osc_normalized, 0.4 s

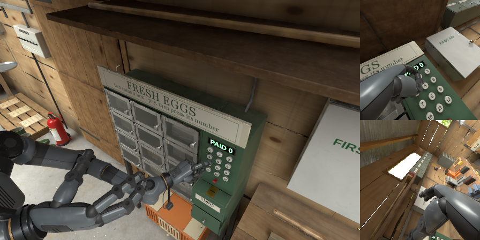R 514 -94 1622, 59 79 15, 80 -59 -7, 96, tips 17 -13 122, 29 106 124, 6 107 125, -18 107 121. L 759 186 1195, 77 29 -57, -53 -21 -82, 0, tips 35 -77 95, 30 -110 120, 6 -40 65, -13 -38 60. Camera 605 -357 1930, 10 77 -63, 99 -15 -2

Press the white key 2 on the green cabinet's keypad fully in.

[0.000, 0.000, 0.000, 0.000, 0.000, 0.000, -1.00, 0.000, 0.000, 0.000, 0.000, 0.000, 0.000, 0.000, 0.000, 0.000, 0.000, 0.000, 0.000, 0.071, 0.043, -0.002, 0.000, 0.000, 0.000, 1.00, 0.000, 0.000, 0.000, 0.000, 0.000, 0.000, 0.000, 0.000, 0.000, 0.000, 0.000, 0.000]
